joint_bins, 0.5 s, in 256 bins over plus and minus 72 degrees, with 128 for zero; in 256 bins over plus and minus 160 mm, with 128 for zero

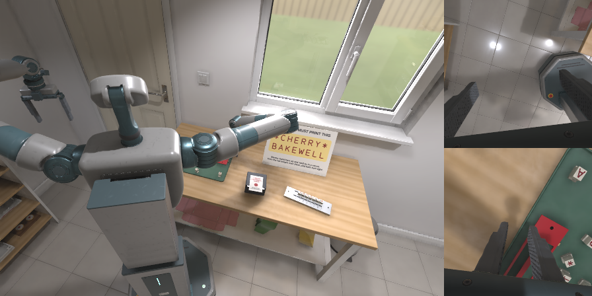R joints 91 72 -122 111 -102 62 47, 471 -473 91, 0 0 -100, 10 99 0, 32. L joints -18 123 24 113 120 -81 32, 475 439 457, 0 0 -100, 0 -100 0, 128. Torso joints 796. Base. Camera -543 -174 1112, 72 -16 -67, -18 -98 4

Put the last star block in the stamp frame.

128 110 128 123 131 127 104 63 128 128 128 128 128 128 128 255 126 128 128 128
